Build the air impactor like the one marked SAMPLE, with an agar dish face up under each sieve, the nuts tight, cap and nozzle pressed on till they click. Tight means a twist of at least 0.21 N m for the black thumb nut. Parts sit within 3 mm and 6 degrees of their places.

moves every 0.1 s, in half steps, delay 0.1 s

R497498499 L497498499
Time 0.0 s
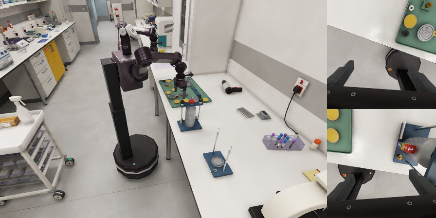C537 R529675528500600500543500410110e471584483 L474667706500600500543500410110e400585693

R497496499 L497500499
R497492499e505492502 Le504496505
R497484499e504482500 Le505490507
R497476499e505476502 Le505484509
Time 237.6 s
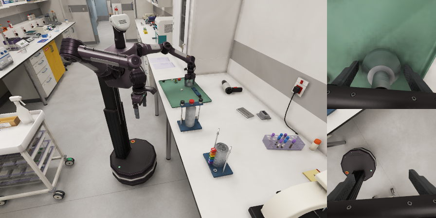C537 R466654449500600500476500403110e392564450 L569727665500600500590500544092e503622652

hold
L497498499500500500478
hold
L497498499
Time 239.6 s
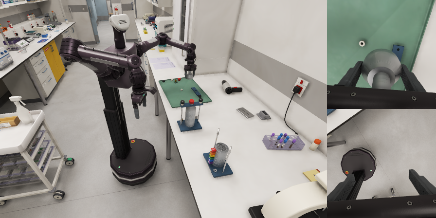C537 R465654449500600500476500403110e392564450 L563689638500600501596500529076e495602661

L480430420498514501500e509462479
L480430420498512501500e510450470
L480428420500512500500e510444464
L480430424501512502500e510444458
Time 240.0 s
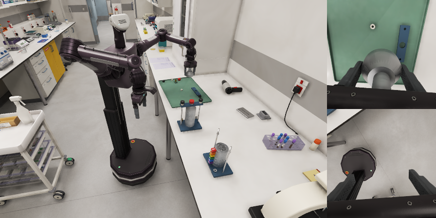C537 R465654449500600500476500403110e392564450 L560673620501600500598499520076e496592656

L483438432501510502500e508448459
L485450444500506500500e503452463
L489464461
L492478479498502501500
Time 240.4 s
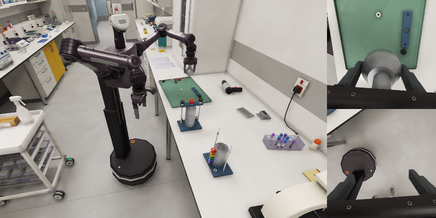C537 R465654449500600500476500403110e392564450 L557663607500600501599500515076e496582649

L495488491
hold
hold
hold
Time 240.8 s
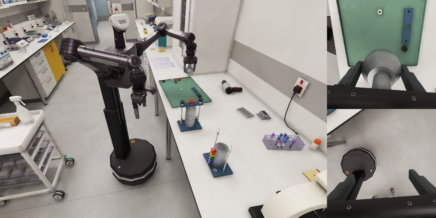C537 R465654449500600500476500403110e392564450 L557661606500600500599500514076e496581649

hold
hold
hold
L499500503
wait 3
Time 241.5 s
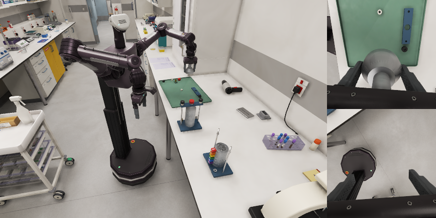C537 R465654449500600500476500403110e392564450 L557662606500600500599500514076e496582649

B501498498
B506493493
B512486487
L500498494502500499500 B518478479
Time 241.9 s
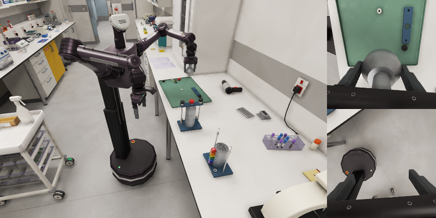C537 R464654447500600500475500403110e391564447 L558661603500600499599500513076e500582643

B523471472
B528464466
B532458462
B535454457
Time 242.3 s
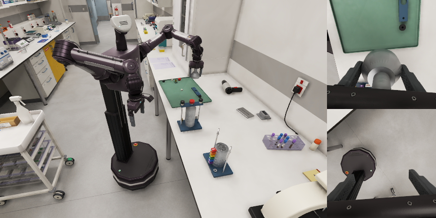C537 R462654425499600500466500406110e388564431 L569662572500600500600500504076e515581615

B538451453
B539448451
B540447450
B541446450
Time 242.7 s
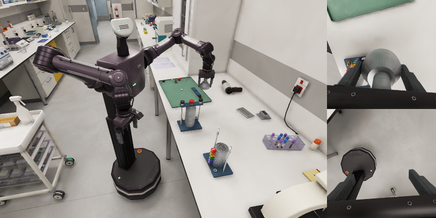C537 R452654394500600500453500412110e379564410 L579662524500600500599500489076e533581573

L495496498 B540447451
B538449453
B536453455
B533458459
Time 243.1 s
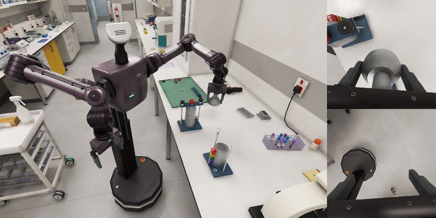C537 R437654362500600501440500420110e367564390 L582662471500600501597500475076e544581529

B529463464
B525468470
B520475477
B514483484
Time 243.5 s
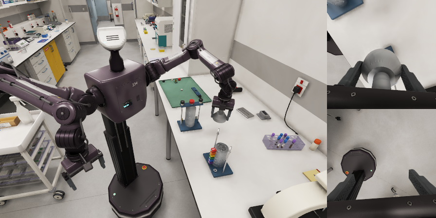C537 R423654342500600501432500427110e359564378 L579661435500600501594500465076e547581500

B508491491
hold
hold
hold
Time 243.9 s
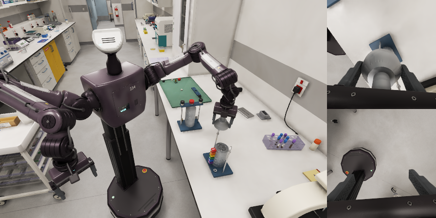C537 R420654337500600501430500428110e357564376 L578661427500600500593500462076e548581495

hold
hold
hold
hold
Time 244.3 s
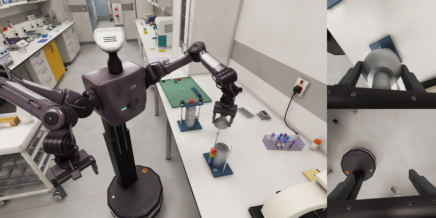C537 R421654338500600500430500428110e358564376 L579662428500600500593500463076e548581495

hold
hold
hold
L500498494
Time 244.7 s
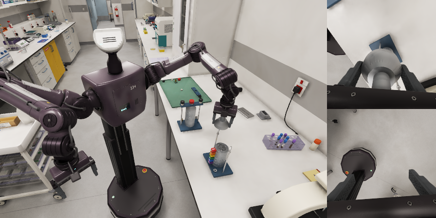C537 R421654338500600500430500428110e357564376 L579661428500600500593500463076e548581495

L502500478
L503504458
L505512445
L505526445
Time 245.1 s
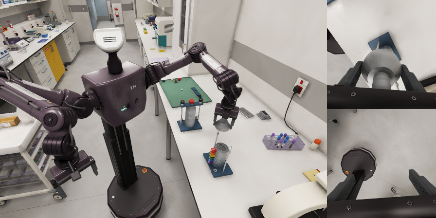C537 R421654338500600500430500428110e358564376 L580662421500600500593500462076e548582486

L506540453
L503556473
L501568491
L500566500
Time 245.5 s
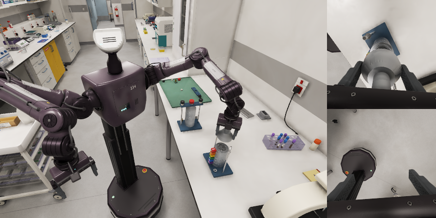C537 R421654337500600501430500428110e357564376 L581673412500600501593500462076e549587478

L500554504
L500536504
L499522503
L498508501
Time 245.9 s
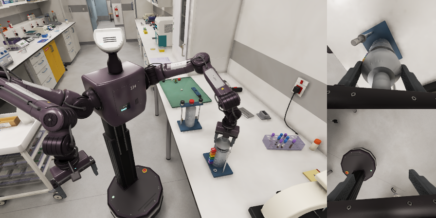C537 R421654338500600500430500428110e357564376 L581684412500600500593500462076e551591477

hold
L497498503
hold
hold
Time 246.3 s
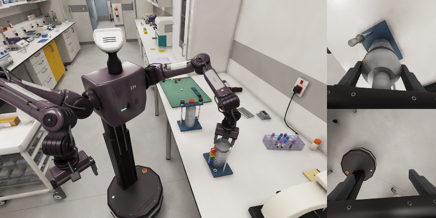C537 R421654338500600500430500428110e357564376 L581685412500600500593500462076e551592477

L499502503
L499506503
L498512505
L498514505
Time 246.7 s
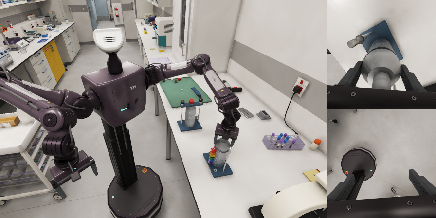C537 R421654338500600500430500428110e357564376 L581686412500600500593500462076e551593477

L497514503
L499510503
L499504503
L499500503
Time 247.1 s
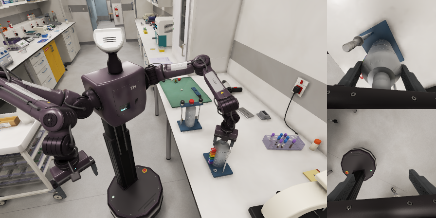C537 R421654338500600500430500428110e357564376 L581689412500600500593500462076e552594477

hold
hold
L499500503500500500512
hold
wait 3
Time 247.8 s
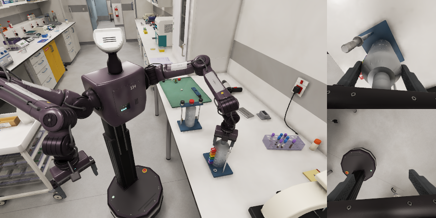C537 R421654338500600500430500428110e357564376 L581690412500600500593500462088e552594477

hold
L499494503
L499484503
L499466503
L499446503
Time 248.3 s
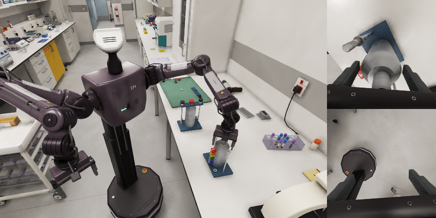C537 R421654338500600500430500428110e357564376 L581688412500600500593500462088e551594477

L497428503
L498416505
L495418515e486460508
L492434531e487464522
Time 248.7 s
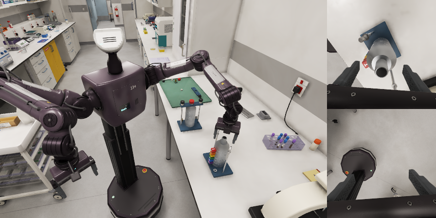C537 R421654338500600500430500428110e357564376 L581674412500600500593500462088e550587479

L493454548
L491472561
L492486559
L495494543
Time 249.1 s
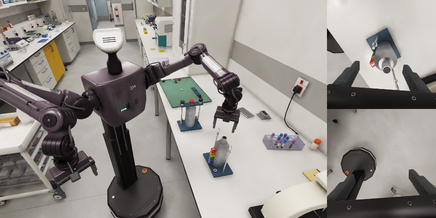C537 R420654338500600500430500428110e357564376 L579662423500600500593500462088e548581491

L496498523
L497500508
hold
hold
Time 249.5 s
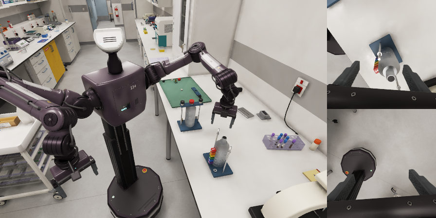C537 R421654338500600500430500428110e358564376 L578662427500600500593500462088e548582494

hold
B498502502
B493508509
B486518519
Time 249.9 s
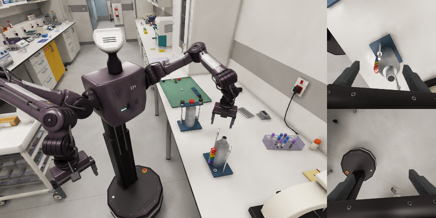C537 R421654338500600501431500428110e358564377 L578662428500600501593500463088e548582497

B479527529
B472534538
B466541545
B463545550
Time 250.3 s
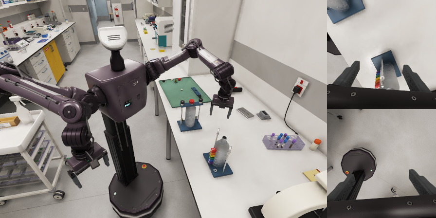C537 R435654354500600501438500421110e369564389 L582662459500600501596500472088e544582530

B460547553
B459548554
B459548553
B462546551
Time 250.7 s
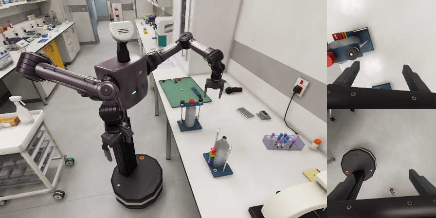C537 R453654385500600500452500412110e383564407 L582662513500600500599500488088e533582575

B465542547
B470537542
B475530534
B482522524
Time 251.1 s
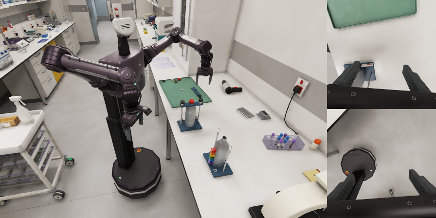C537 R465654413500600500464500407110e393564423 L574662557500600500600500502088e519582608

B490513514
hold
hold
hold
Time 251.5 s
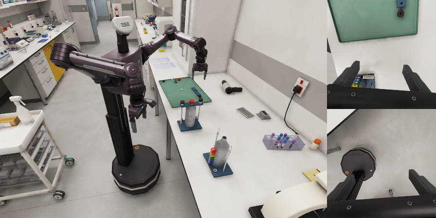C537 R467654420500600500468500405110e394564427 L571662568500600500600500506088e516582614

hold
hold
hold
hold
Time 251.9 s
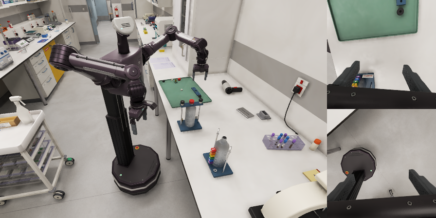C537 R467654419500600500468500405110e393564427 L572662567500600500600500506088e515582615

hold
hold
hold
L499506509
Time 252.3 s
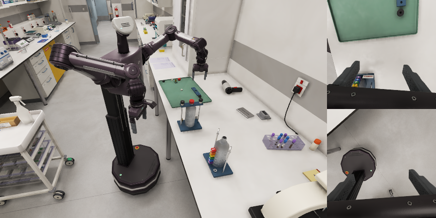C537 R467654419500600500468500405110e394564427 L572662567500600500600500506088e516582614

L498514524
L502530544500498500500
L508544559500496500500
L511556573500494500500
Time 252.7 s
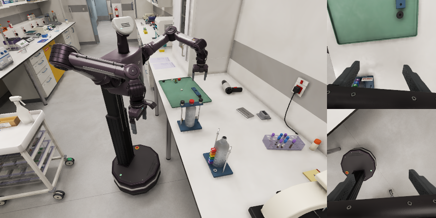C537 R467654419500600500468500405110e394564427 L572667573500600501600500507088e515585619

L512564583499492498468
L512566587499492498500
L511566586500492500500
L511566586500492500500e498542522
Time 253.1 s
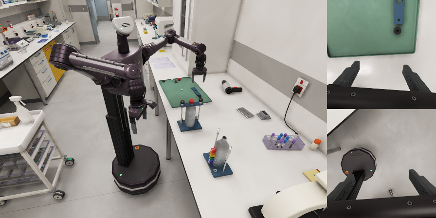C537 R467654419500600500468500405110e394564427 L576681591500600500599500512084e513593627

L511566586500492500500e498548522
L513566585499492498500e498546518
L513566585501492497500e501550513
L511566586502490499500e503550507
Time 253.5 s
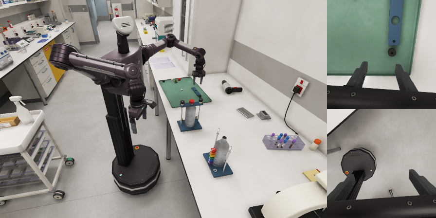C537 R467654419500600500468500405110e394564427 L578695608500600500598501517056e512601631

L509566584500490500500e506542500
L511558573e512532491
L508546561501496497500
L505530541
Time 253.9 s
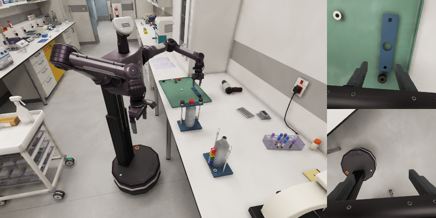C537 R467654419500600500468500405110e394564427 L582710628500600500597501524056e513611631

L501518525
L500506511500500500500
hold
hold
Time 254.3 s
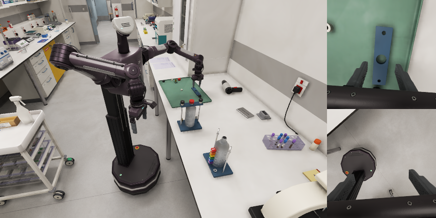C537 R467654419500600500468500405110e394564427 L582714633500600500597500525056e514613630

hold
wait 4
L497504497
L497514497
L497528497
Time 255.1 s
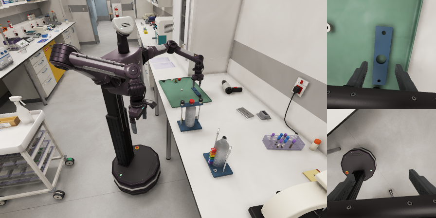C537 R467654419500600500468500405110e394564427 L582715633500600500597500525056e514613630

L496540495
L499544496
L499540496
L497528499
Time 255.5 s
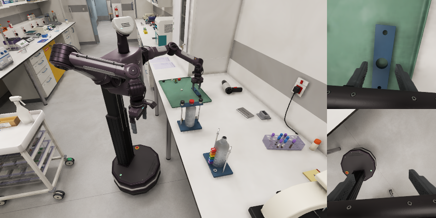C537 R467654419500600500468500405110e394564427 L582724632500600500597500525056e517618627

L496516501
L496506500
hold
hold
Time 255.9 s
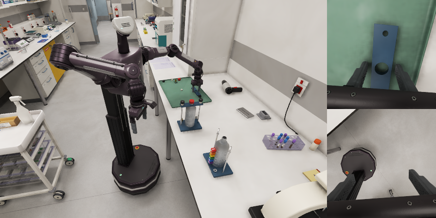C537 R467654419500600500468500405110e394564427 L582728632500600500597500525056e517620626

L498498501500500500478
hold
L497498499
hold
